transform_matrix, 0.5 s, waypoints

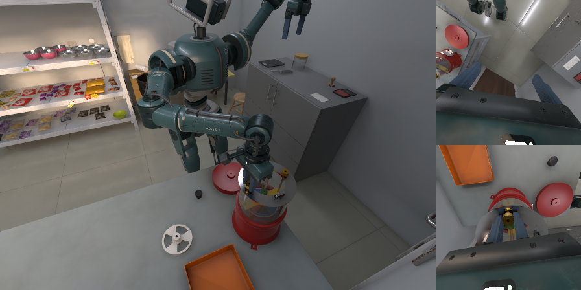R 569 -305 278, 0 0 -100, -96 28 0, 22. L 317 270 568, 0 0 -100, 0 100 0, 110. Base. Camera 763 -653 775, -52 54 -66, 72 70 1
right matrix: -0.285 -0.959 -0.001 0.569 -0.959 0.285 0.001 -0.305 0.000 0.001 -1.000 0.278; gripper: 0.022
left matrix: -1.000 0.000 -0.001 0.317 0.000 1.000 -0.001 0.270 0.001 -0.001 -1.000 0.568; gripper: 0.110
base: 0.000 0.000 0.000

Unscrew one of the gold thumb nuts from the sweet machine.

right matrix: 0.683 -0.730 0.000 0.569 -0.730 -0.683 0.002 -0.305 -0.002 -0.001 -1.000 0.278; gripper: 0.000
left matrix: -1.000 0.000 0.000 0.317 0.000 1.000 0.000 0.270 0.000 0.000 -1.000 0.567
